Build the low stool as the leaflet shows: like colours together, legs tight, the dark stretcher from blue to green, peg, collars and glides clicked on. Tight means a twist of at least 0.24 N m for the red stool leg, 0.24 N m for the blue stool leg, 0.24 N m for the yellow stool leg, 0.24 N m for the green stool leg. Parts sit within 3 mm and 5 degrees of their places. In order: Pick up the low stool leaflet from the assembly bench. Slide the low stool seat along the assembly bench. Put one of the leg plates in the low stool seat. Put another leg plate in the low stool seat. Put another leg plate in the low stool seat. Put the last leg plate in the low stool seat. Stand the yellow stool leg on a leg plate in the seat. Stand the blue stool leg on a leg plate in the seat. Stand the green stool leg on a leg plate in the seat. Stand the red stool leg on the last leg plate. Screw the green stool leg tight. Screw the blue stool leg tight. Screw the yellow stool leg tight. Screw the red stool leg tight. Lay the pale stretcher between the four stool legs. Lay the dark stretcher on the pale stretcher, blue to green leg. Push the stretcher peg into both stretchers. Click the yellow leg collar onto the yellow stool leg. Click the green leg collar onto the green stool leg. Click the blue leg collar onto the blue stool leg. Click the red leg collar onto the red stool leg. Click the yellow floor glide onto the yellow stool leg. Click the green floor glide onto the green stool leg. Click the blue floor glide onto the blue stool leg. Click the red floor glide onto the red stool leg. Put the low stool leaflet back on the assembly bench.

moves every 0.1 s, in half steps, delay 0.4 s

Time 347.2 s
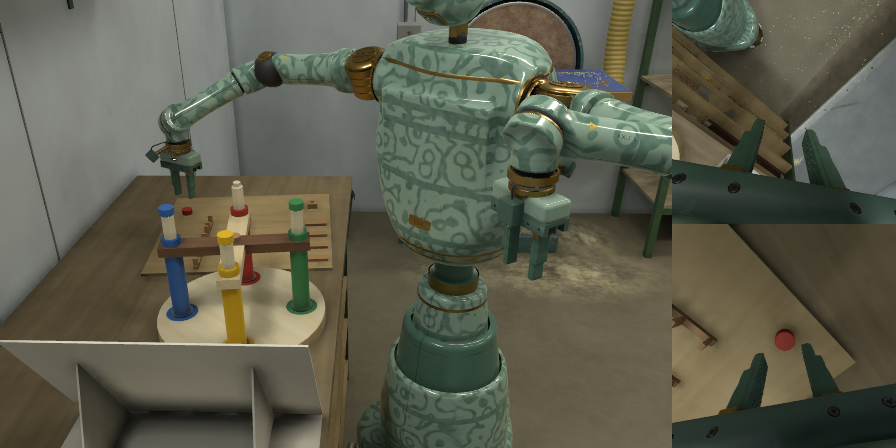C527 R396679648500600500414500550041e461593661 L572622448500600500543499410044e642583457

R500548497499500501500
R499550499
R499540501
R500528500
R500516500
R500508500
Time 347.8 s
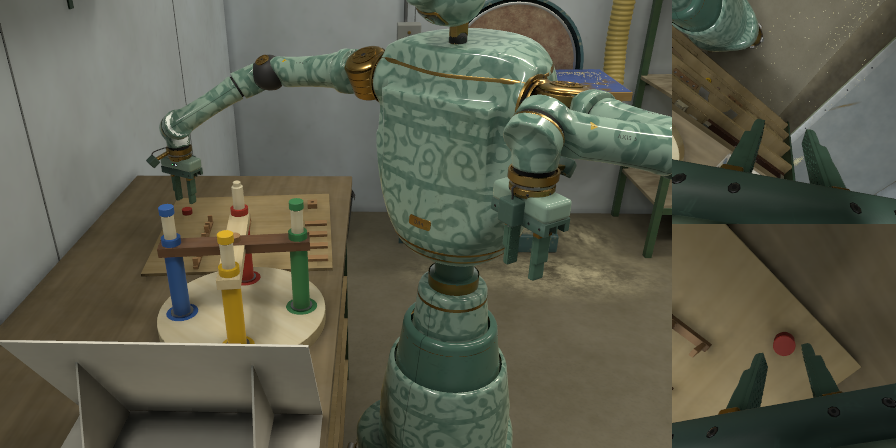C527 R397684648500600500414500551041e460596659 L572622448500600500543499410044e642583457

R500502500500500500460e499494496
hold
hold
R501500501
R501498501
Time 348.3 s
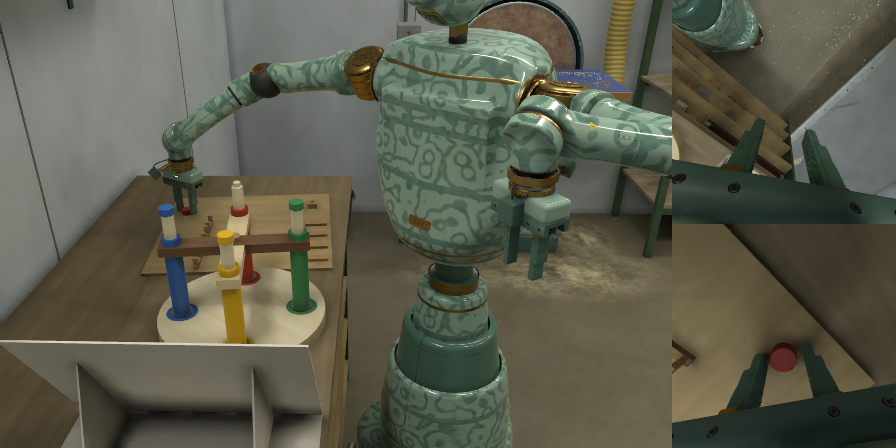C527 R396691648500600500414500551041e459599655 L572622448501600500543499410044e642583457

R501486501
R500472500
R501462499
R504456496
R514456475500498500500
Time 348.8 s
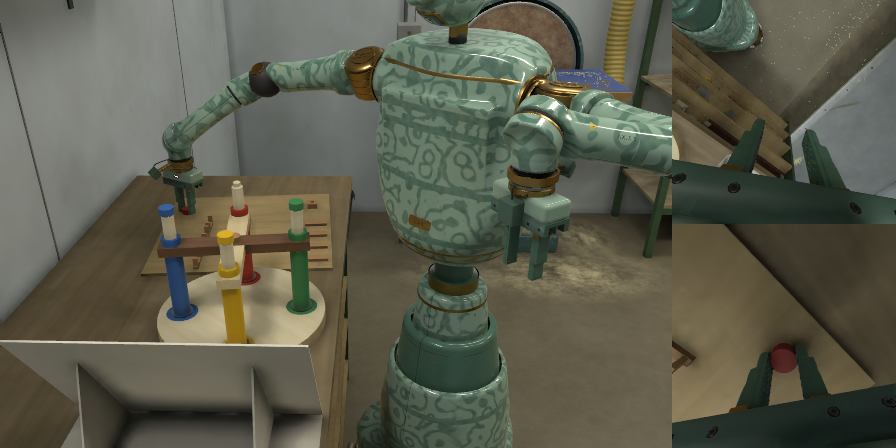C527 R396691648500600500414500551028e458599655 L572622448501600500543499410044e642583457

R527460451
R540454430500498500500
R549446413499496499500
R552442407
R555440404500496497500
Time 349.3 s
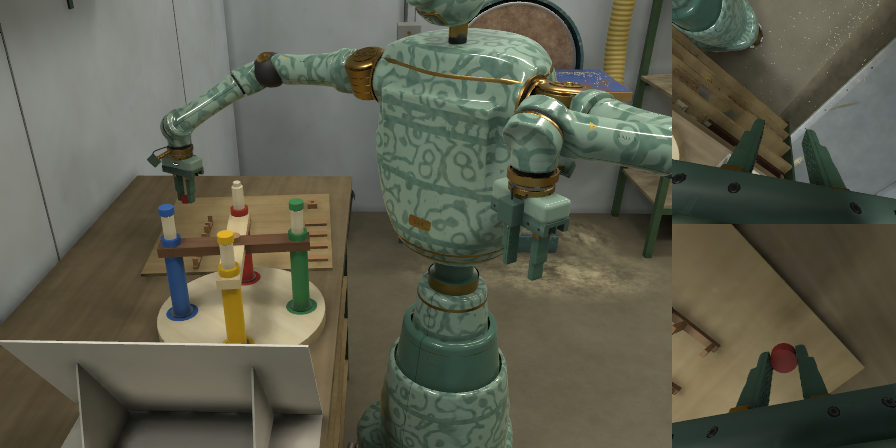C527 R398680644499600500414499550028e461593661 L572622448501600500543499410044e642583457

R553440406
R552442404500496497500
R552442404
R552440404499496499500
R555442404
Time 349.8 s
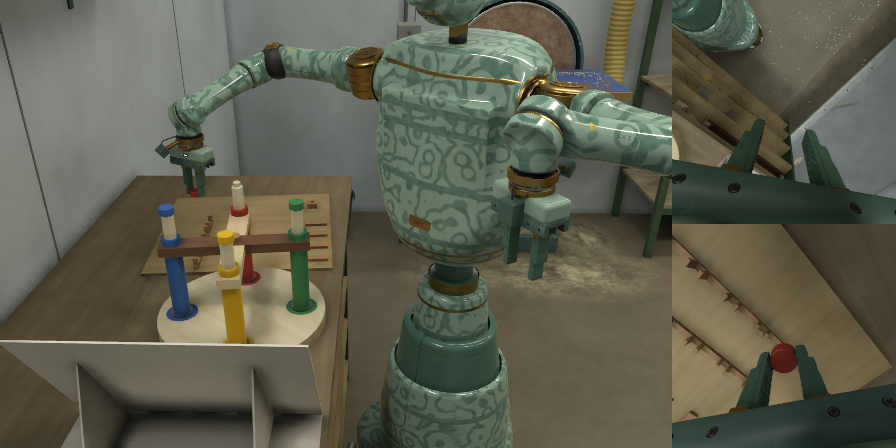C527 R412665620498600500412499548028e465589666 L572622448501600500543499410044e642583457

R555442404500496497500e466494454
R553440406500496497500e465488447
R552440404500496497500
R552442404500496497500
R553440403
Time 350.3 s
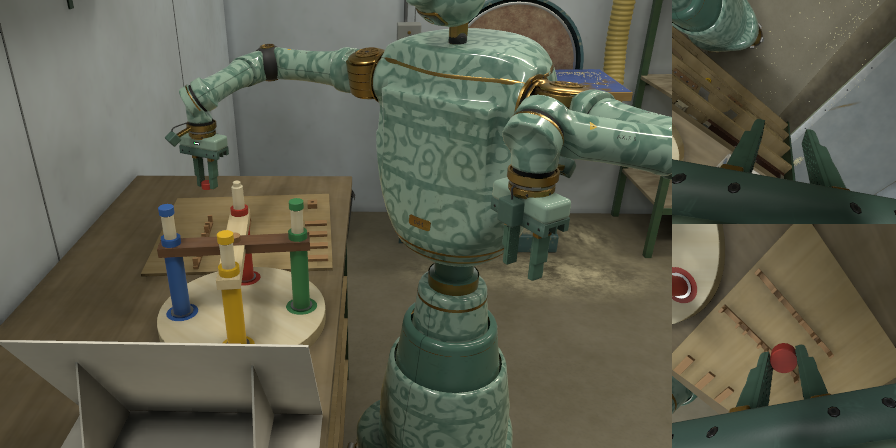C527 R424650597498600500411499546028e461589660 L572622448501600500543499410044e642583457

R555440404500496500500
R553442409
R546454421499496499500
R536470437
R522490459
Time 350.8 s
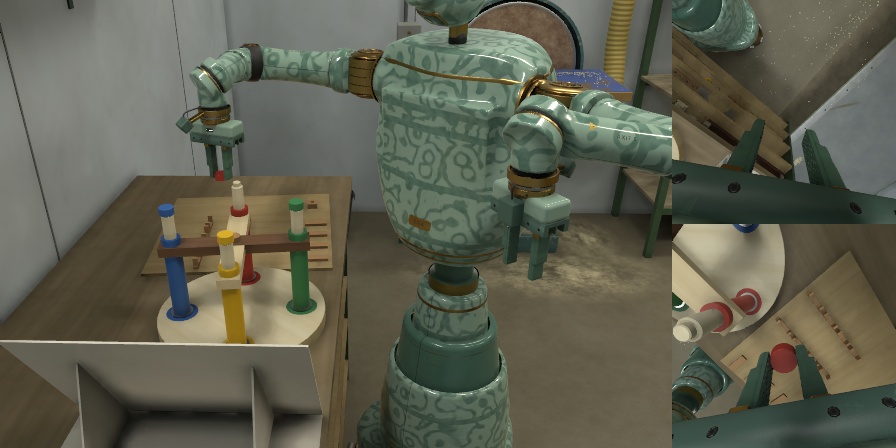C527 R440632568499600500410499543028e451584642 L572622448501600500543499410044e642583457

R512502480
R506504494
R501502499
hold
hold
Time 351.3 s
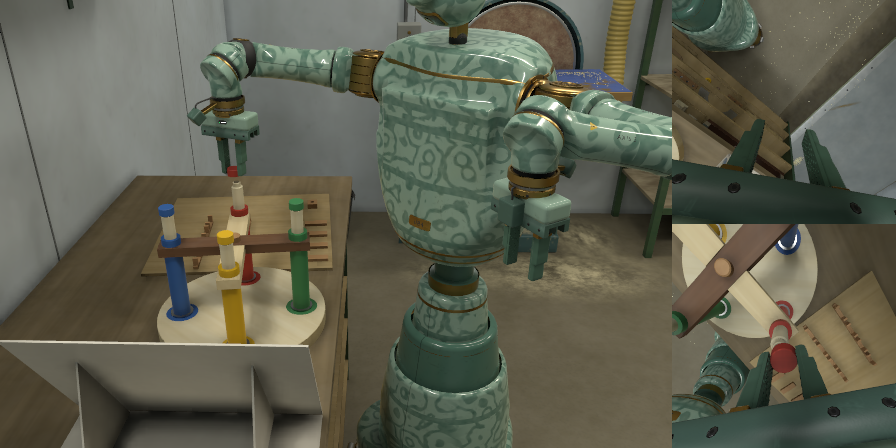C527 R450624551499600500409499540028e447578624 L572623448501600500543499410044e642583457

R501504501
R503512503
R503514503
R501514501
R501514501
R500510500
